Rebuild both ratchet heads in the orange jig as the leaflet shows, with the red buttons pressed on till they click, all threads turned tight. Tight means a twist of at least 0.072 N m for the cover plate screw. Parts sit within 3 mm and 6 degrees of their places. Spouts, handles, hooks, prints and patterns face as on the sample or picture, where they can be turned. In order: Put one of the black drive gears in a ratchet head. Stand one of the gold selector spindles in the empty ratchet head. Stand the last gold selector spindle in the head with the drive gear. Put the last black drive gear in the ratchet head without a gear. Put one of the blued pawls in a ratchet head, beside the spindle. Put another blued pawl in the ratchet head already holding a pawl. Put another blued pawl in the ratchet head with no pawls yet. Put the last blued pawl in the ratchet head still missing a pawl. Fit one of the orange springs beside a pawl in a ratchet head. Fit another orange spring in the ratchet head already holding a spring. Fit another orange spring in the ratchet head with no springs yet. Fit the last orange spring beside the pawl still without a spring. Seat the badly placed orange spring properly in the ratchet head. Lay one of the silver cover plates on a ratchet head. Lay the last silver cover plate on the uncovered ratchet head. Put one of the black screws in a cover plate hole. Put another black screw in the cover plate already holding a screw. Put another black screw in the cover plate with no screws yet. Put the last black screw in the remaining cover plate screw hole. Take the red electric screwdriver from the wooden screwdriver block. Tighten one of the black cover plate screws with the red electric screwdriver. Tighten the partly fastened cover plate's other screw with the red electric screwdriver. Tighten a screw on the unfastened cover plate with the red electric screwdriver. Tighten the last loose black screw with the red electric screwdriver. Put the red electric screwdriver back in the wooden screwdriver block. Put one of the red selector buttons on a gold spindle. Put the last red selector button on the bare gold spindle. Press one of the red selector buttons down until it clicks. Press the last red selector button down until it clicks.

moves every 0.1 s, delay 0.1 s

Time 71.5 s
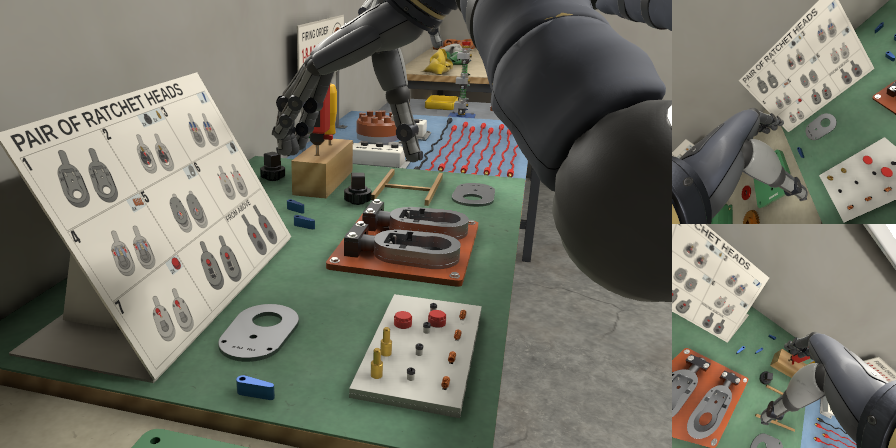C521 R525525520500600500406500534096t515488623i521606624m504606625r487607622l472604602e611504555 L504537406500600500594500466096t515512623i521394624m504394625r487393622l472396602e538523325

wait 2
Li501500500r500511501l500502501
Li502500500m501500500r500542494l502524507
Li502500500m502500500r502563467l506554496
Lr503551448l507561468
Ll504538454
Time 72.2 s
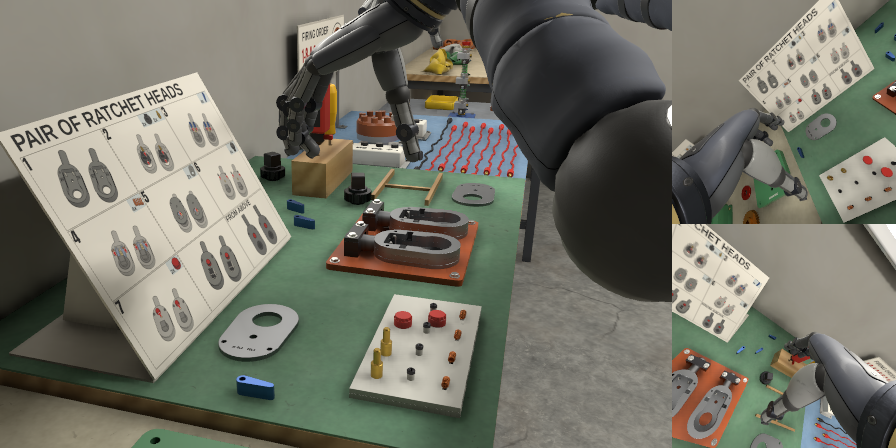C521 R525525520500600500406500534096t515488623i521606624m504606625r487607622l472604602e611504555 L503537406500600500594500466096t515512623i523395624m505394625r488449603l476437606e538523325

Ll502511463
Ll500500484
Lr500500495l501500494
Rm500498500
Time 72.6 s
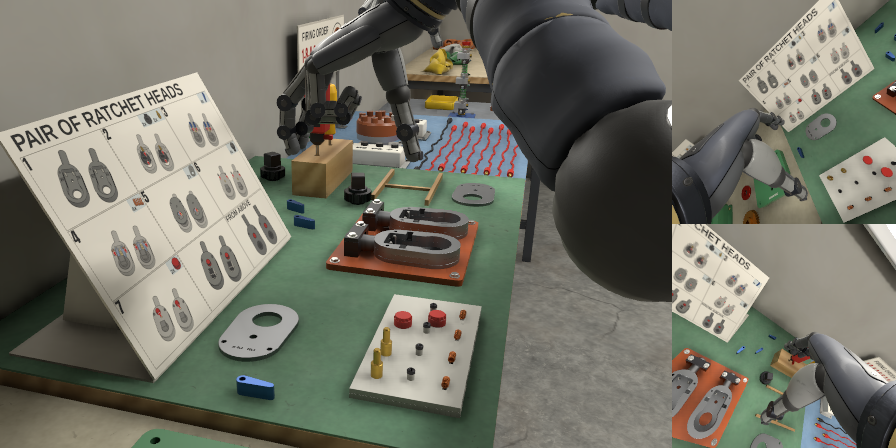C521 R525525520500600500406500534096t515488623i521606624m504606625r487607622l472604602e611504555 L503537406500600500594500466096t515512623i523394624m506394625r490460570l479461561e538523325

Ri498500500m500481499r500489501l500498501 Lr500499497
Ri496500500m500456485r500458494l502476507
Ri495500500m502445462r502437467l506446496
Rm502459456r503449447l507439468
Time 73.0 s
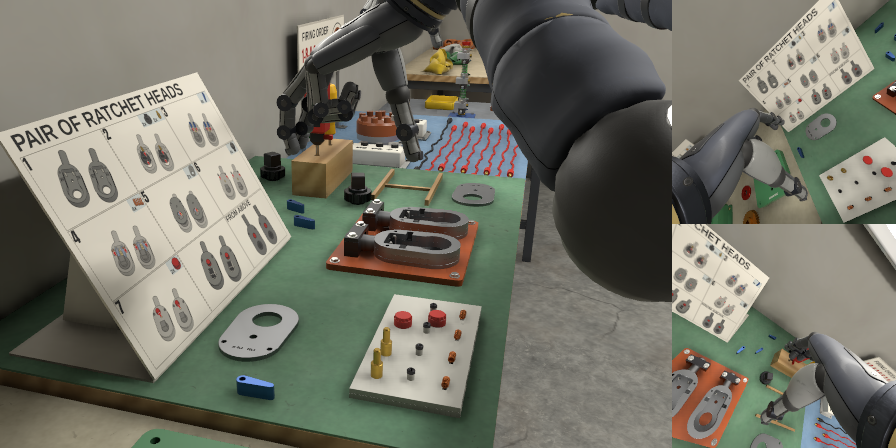C521 R525525520500600500406500534086t515488623i518605624m504573618r487578620l473589608e611504555 L503537406500600500594500466096t515512623i523394624m506394625r490460567l479461559e538523325

Ri498500500m502482469r502476456l505461455
Rr501496479l501489465
Rm500499493l500501483
Rt500501500i500499500r500501495 Lt500499500i501502501m500501500
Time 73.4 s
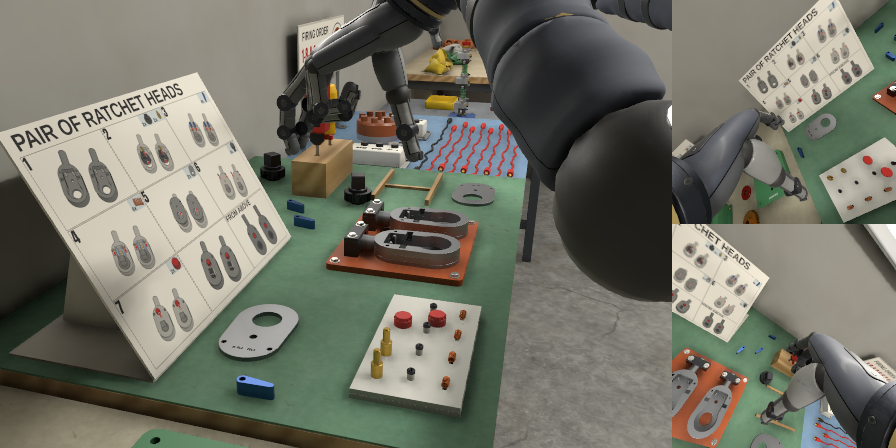C521 R525525520500600500406500534072t515488623i516605624m506544579r490539570l478539564e611504555 L504537406500600500594500466096t515512623i523394624m506394625r490460567l479461559e538523325

R500502501t500509501i500491501r500501496l501500497 L500501500500501500500t500491501i501512501m500509500
R499505503500499500500t500513501i500488501 L501503499500502500500t500488501i500514501m500512500
R496515508500497500500t500515501i500485501 L502509498501505500500t500486501i500512500m500512500
R492527514500494500500t500513500i500486500 L503517498501510501500t500489500i500510499m500512500
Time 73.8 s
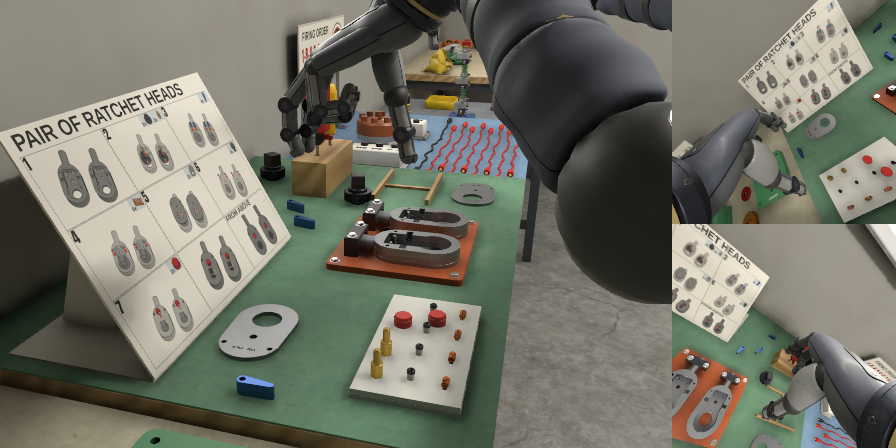C521 R524526521500600500405500533056t515498624i516595625m506543575r490540566l479539560e612506555 L504538406500600501593500464082t515502624i524407626m506404625r490460567l479461559e539524323

R490537518500492500500t500513500i500487500 L504524497501514501500t500491500i500511500m500512500
R488542522500491500500t500514500i500488500 L504527496501516501500t500489500i500512500m500512500
R488544523500490501500t500508500i500493500 L504527496502516502500t500488500i500513500m500512500
R488545523500490501500t500511499i500489499m500500498r500500498l500500499 L504527496502516502500t500489500i500512500m500512500
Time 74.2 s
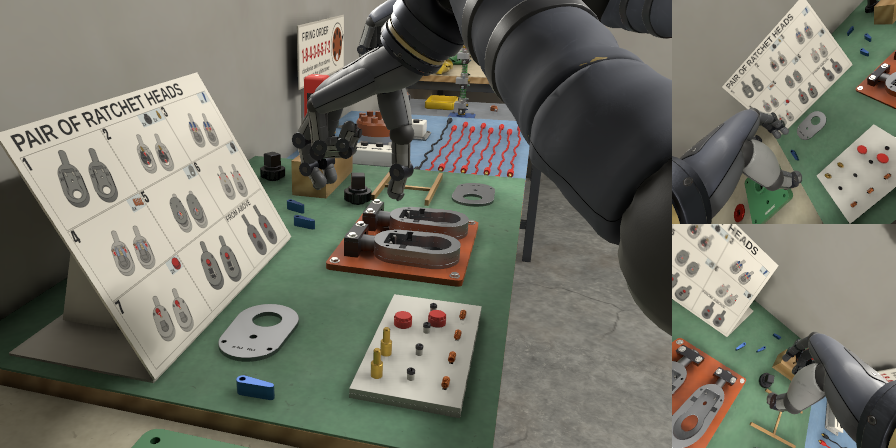C521 R520543530501600500402501521031t515514624i516578625m506543575r490540566l479539560e616514557 L505549404499600502584502446055t515489624i524421625m506418625r490460567l479461559e547527314

R488545523500490501500t500501500i500497500m500500499r500500499e504515501 L505528496502517501500t500490500i500512500m500512500
R487545523500490500500t500502500i500498500e502513500 L504528496502517501500t500491500i500511500m500512500
R487545523500491500500t500508499i500491499 L504528495502517501500t500490500i500505500m500505500
R488545522500491501500t501523495i502477494m500500497r500501498l500501498 L504528496501517501500t500491500i500504500m500505500
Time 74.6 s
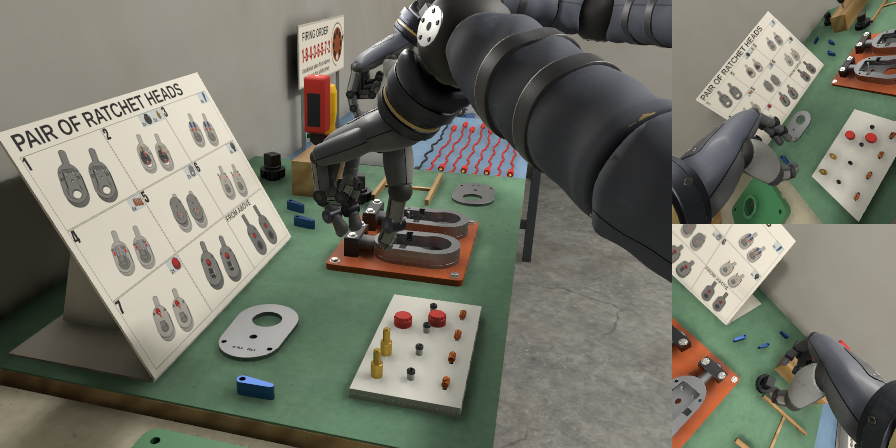C521 R514565541501600500400501504022t515520624i516571625m506543573r490540565l479539559e616521557 L507562402497600506565506424025t515475625i524436625m506434625r490460567l479461559e555528308

R490542520500492501500t500504500i500496500m500500501r500500501l500500501 L504528496501516501500t500496499i500504499m500504499r500500499
R492538516500494500500t500493502i499510502 L504528496502516501500t501484495i499511497m500511496r500500497l500499498
R495529509500496500500l500500501 L505528496502517501500t500496499i499502499m500502499r500500499l500499500
R498517504t500493501 L504528495502517502500t501486496i499505498m500505498r500500498l500499499
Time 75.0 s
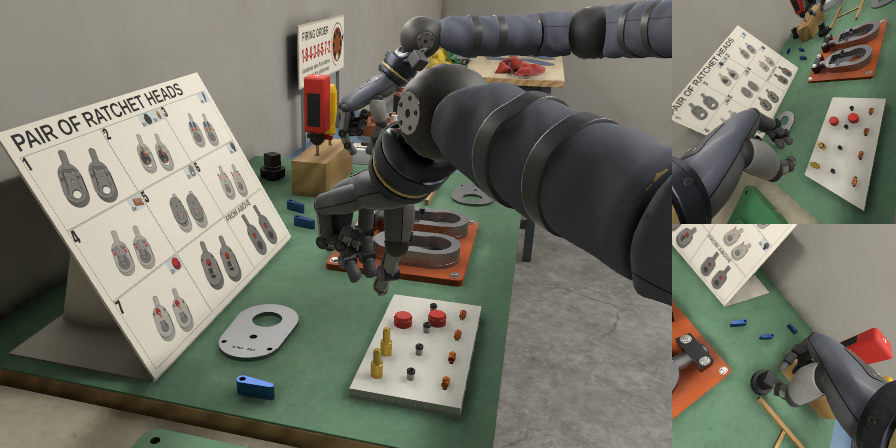C521 R510580547501600500400501495016t515525624i516569625m506543574r490540566l479539560e613528555 L509573401497600508547508412007t516464622i523443624m506441623r490460565l479461558e558529305

R499506501 L504527495502516502500t499506503i501494502m500496503r500500501l500500502
L504525496501514501500t500499500i500499500m500501500r499500500l500501500
Rt500499500 L503518498501511501500t499509503i501495502m500496502r500500502l500501501e499502502
L501510499500507501500r500500501
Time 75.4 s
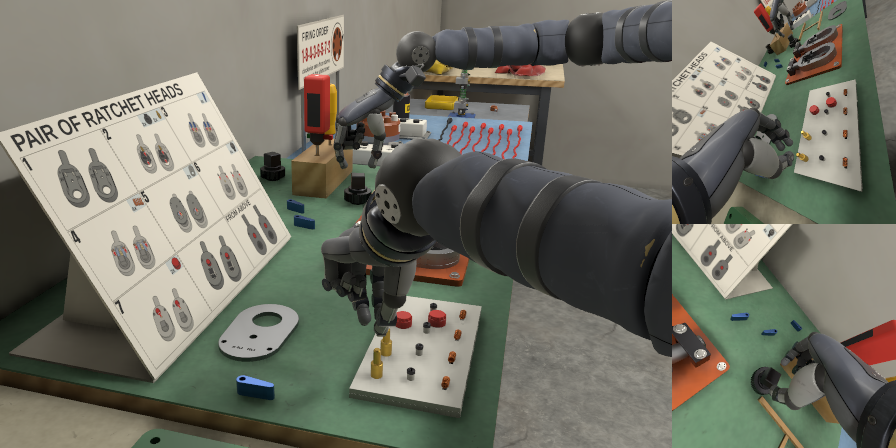C521 R510582548500600500400500494022t515521625i515573626m506543574r490540566l478540559e613528555 L510585400497599511525511404009t515464623i523440624m506440624r490460565l479461559e559531305

L501505499
L501502500500501500500i500499500
hold
hold
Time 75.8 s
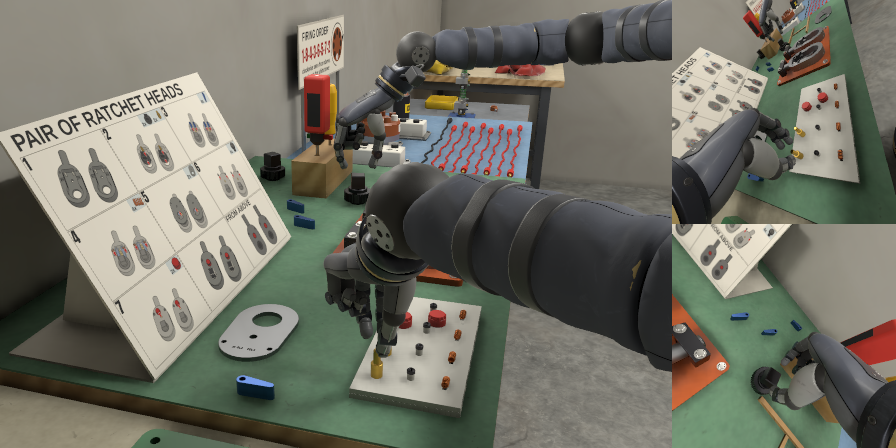C521 R510583548500600500400500494023t515520625i515573626m506543574r490540566l478540559e613528555 L510586399497599511522511403016t515469625i524438625m506437625r490460566l479461559e559531305

R500500500 L500500500
L500502500
L500505501
L499509501
L499512501
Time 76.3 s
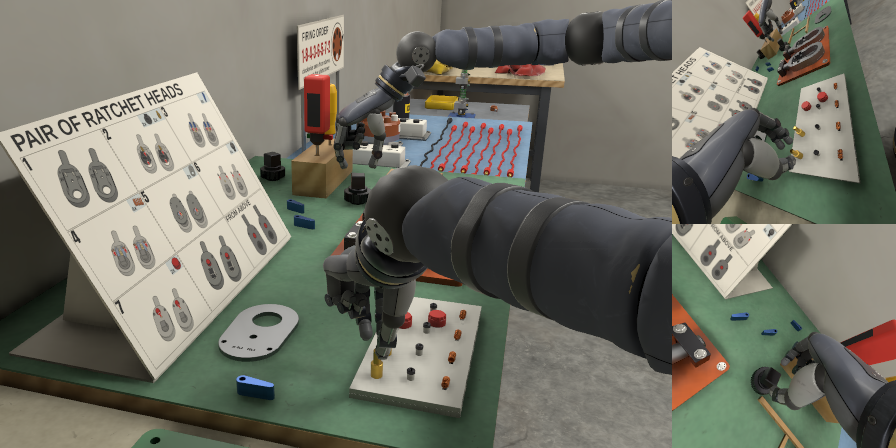C521 R510583548500600500400500494023t515520625i515573626m506543574r490540566l478540559e613528555 L510587400497599511522511403016t515469625i524438625m506437625r490460566l479461559e559532306

L500511501
L500507501
hold
hold
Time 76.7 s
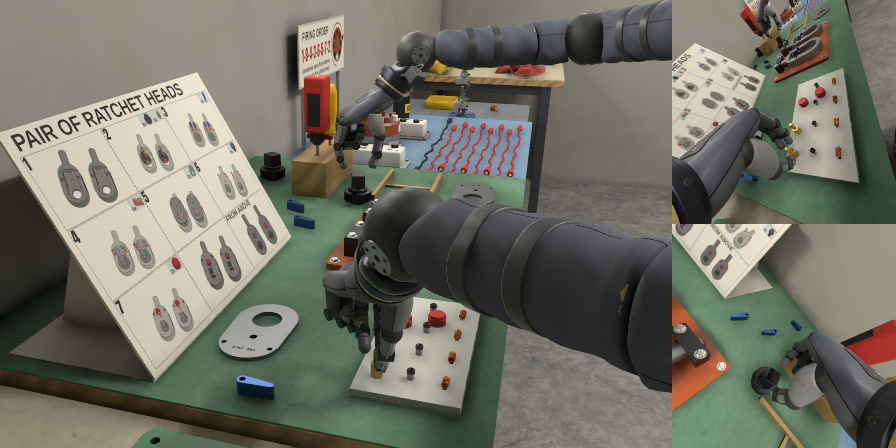C521 R510583548500600500400500494023t515520625i515573626m506543574r490540566l478540559e613528555 L510591400497599511522511403016t515469625i524438625m506437625r490460566l479461559e559533306

Lt500494500i500504500m500504500
Li500505500m500505500
Lt500494500i500505500m500505500
Lt500494500i500505500m500505500
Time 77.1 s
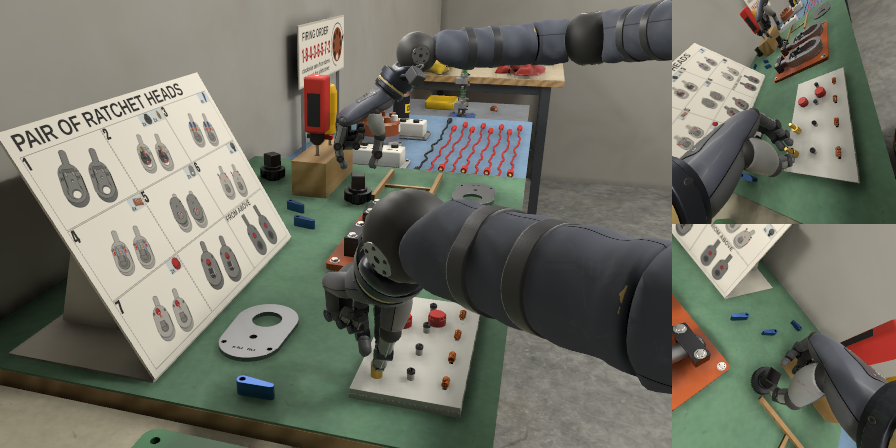C521 R510583548500600500400500494023t515520625i515573626m506543574r490540566l478540559e613528555 L510591400497599511522511403007t515464625i524442625m506442626r490460566l479461559e559533306

Lt500495500i500505500m500505500
Lt500494500i500505500m500505500
Lt501496499i499501499m500501499
Lt501494498i499502499m500501499r500500498l500499499
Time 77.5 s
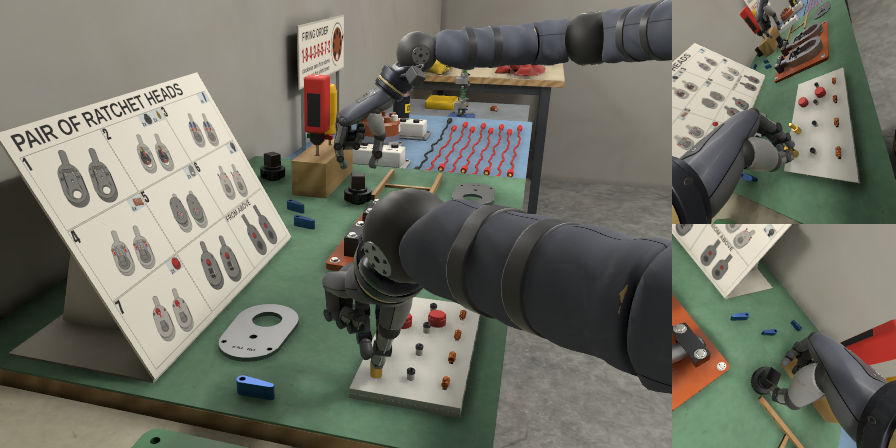C521 R510583548500600500400500494023t515520625i515573626m506543574r490540566l478540559e613528555 L510591400497599511522511403000t515460625i524446626m506446626r490460566l479461559e559533306

Lr500500497l500500498
Lt501494498i499504499m500503499l501500497
Lr500500497l501500497
hold
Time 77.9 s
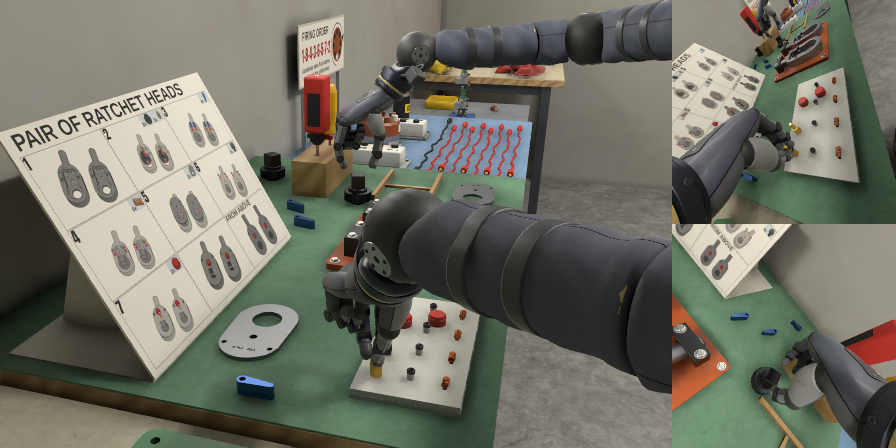C521 R510583548500600500400500494023t515520625i515573626m506543574r490540566l478540559e613528555 L510591400497599511522511403000t515458624i524445626m506447625r490460563l479461557e559533306

hold
L500498500r500499498l500499499
L500495501
L500491505t501494498
L499489511i499504499
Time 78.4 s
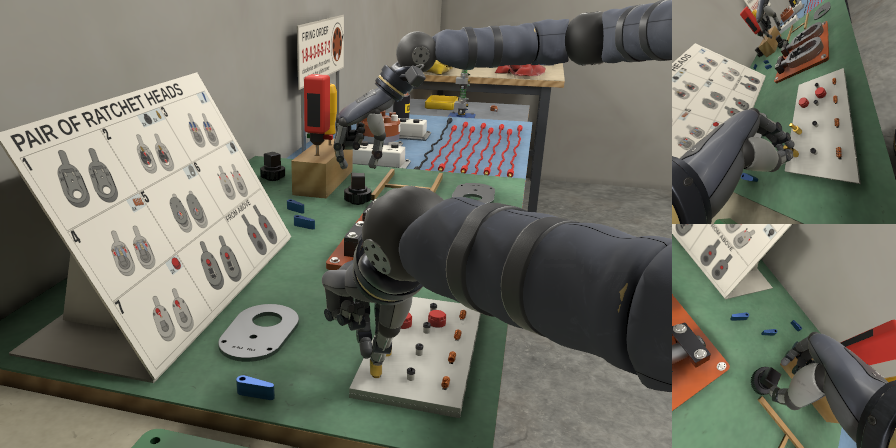C521 R510583548500600500400500494023t515520625i515573626m506543574r490540566l478540559e613528555 L510590400497599511522511403000t515458624i524445626m506447625r490459560l479460555e558533307

L497487525l500500499
L495486539
L494485547
L494485549i499505498r499499499
